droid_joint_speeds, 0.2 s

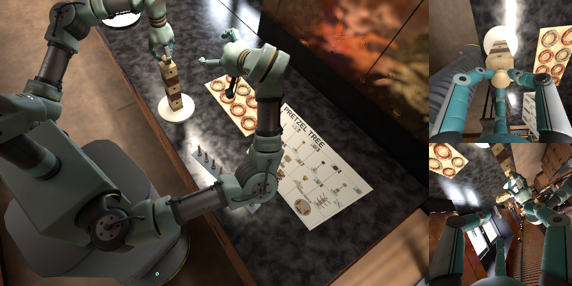R joints 94 32 -40 83 -107 101 108, 564 -84 1410, 27 82 -50, -30 57 76, 75, tips 0 -28 147, 47 27 147, -47 27 147. L joints 117 29 -102 72 -109 121 10, 566 204 1231, 0 -1 -100, 99 16 0, 28, tips 0 22 145, 18 -11 146, -19 -12 146. Torso joints 446. Base. Camera 130 -457 1888, 37 33 -87, 68 -74 1

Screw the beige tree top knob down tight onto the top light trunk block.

[0.00, 0.00, 0.00, 0.00, 0.00, 0.00, 0.00, 0.47, 0.000, 0.000, 0.000, 0.000, 0.000, 0.000, 0.000, 0.000, 0.000, 0.05, -0.03, -0.10, -0.01, 0.08, -0.04, -2.10, 0.91, 0.000, 0.000, 0.000, 0.000, 0.000, 0.000, 0.000, 0.000, 0.000, -0.001, 0.000, 0.000, 0.00]
